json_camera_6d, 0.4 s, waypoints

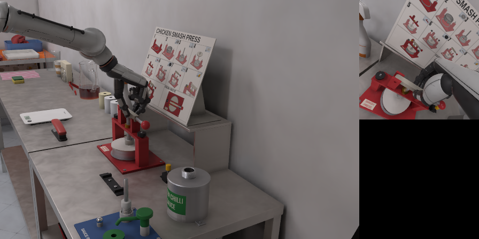R -176 -29 1383, 0 94 34, 89 -15 44, 10, tips 21 51 177, 34 81 179, 9 83 178, -15 61 80, -31 60 72. Base. Camera 615, 2 -95 -33
{"arm": {"position": [-0.176, -0.029, 1.383], "rotation": [-0.465, -0.298, 0.834, 0.886, -0.154, 0.438], "gripper": 0.010, "thumb": [0.021, 0.051, 0.177], "index": [0.034, 0.081, 0.179], "middle": [0.009, 0.083, 0.178], "ring": [-0.015, 0.061, 0.080], "little": [-0.031, 0.060, 0.072]}, "base": [0.000, 0.000, 0.000]}

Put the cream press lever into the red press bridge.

{"arm": {"position": [-0.176, -0.027, 1.383], "rotation": [-0.467, -0.295, 0.833, 0.884, -0.156, 0.441], "gripper": 0.012, "thumb": [0.021, 0.050, 0.177], "index": [0.034, 0.083, 0.179], "middle": [0.009, 0.084, 0.178], "ring": [-0.014, 0.060, 0.079], "little": [-0.030, 0.059, 0.072]}, "base": [0.000, 0.000, 0.000]}
